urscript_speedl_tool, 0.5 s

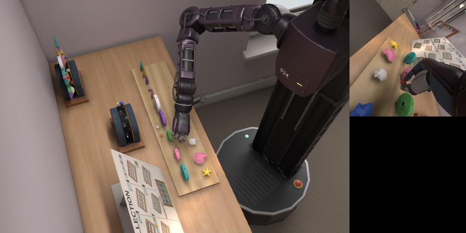R 23 1149 639, -22 97 -14, 8 -12 -99, 2, tips 12 29 105, 13 50 106, 6 37 56, -8 35 50, -18 33 45. Base. Camera 1215, 0 84 54, 100 0 0

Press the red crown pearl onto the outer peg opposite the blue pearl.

speedl(in_tool([-0.048, 0.038, -0.089, 0.46, 0.08, -0.18]), a=5)
rq_move(255)
set_thumb([0.000, 0.000, 0.000])
set_index([0.000, 0.000, 0.000])
set_middle([0.000, 0.000, 0.000])
set_ring([0.000, 0.000, 0.000])
set_little([0.000, 0.000, 0.000])
set_base([0.000, 0.000, 0.000])
